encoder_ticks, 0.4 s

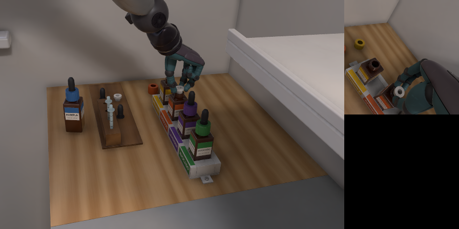R joints 50 51 23 89 -18 8 -8, 590 -294 121, 1 1 -100, 97 -26 1, 17, tips 15 29 124, 24 61 126, 6 61 125, -10 43 56, -22 42 51. Torso joints 791. Base. Camera -84 -709 534, 71 46 -53, 57 -82 7
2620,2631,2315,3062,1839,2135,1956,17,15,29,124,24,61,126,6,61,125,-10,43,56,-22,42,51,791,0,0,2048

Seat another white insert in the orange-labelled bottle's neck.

2622,2632,2315,3062,1839,2134,1955,33,15,23,124,24,71,126,6,70,125,-10,43,60,-22,40,56,791,0,0,2048
